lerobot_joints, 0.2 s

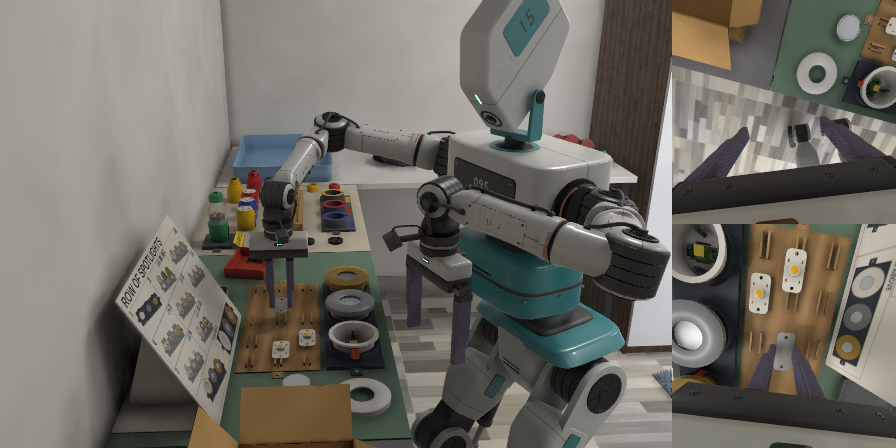R joints 104 43 -115 91 -80 75 -22, 505 -247 56, 0 0 -100, 92 -39 0, 29. L joints 103 52 -88 118 103 -97 66, 388 209 169, 0 0 -100, 0 -100 0, 128. Torso joints 296. Base. Camera 980 1077 778, -39 -85 -36, -90 43 -1
{"right_j1.pos": 104.2, "right_j2.pos": 42.6, "right_j3.pos": -115.0, "right_j4.pos": 91.4, "right_j5.pos": -79.9, "right_j6.pos": 74.6, "right_j7.pos": -21.9, "right_grip.pos": 23, "left_j1.pos": 102.9, "left_j2.pos": 52.2, "left_j3.pos": -88.0, "left_j4.pos": 117.5, "left_j5.pos": 102.7, "left_j6.pos": -97.0, "left_j7.pos": 66.4, "left_grip.pos": 100, "t1.pos": 295.7, "forward.pos": 0.0, "left.pos": 0.0, "turn_left.pos": 0.0}

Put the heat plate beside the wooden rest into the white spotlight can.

{"right_j1.pos": 107.7, "right_j2.pos": 42.3, "right_j3.pos": -112.9, "right_j4.pos": 92.5, "right_j5.pos": -77.5, "right_j6.pos": 79.0, "right_j7.pos": -20.6, "right_grip.pos": 20, "left_j1.pos": 102.9, "left_j2.pos": 52.2, "left_j3.pos": -88.0, "left_j4.pos": 117.5, "left_j5.pos": 102.7, "left_j6.pos": -97.0, "left_j7.pos": 66.3, "left_grip.pos": 100, "t1.pos": 295.7, "forward.pos": -0.2, "left.pos": 0.0, "turn_left.pos": 0.0}
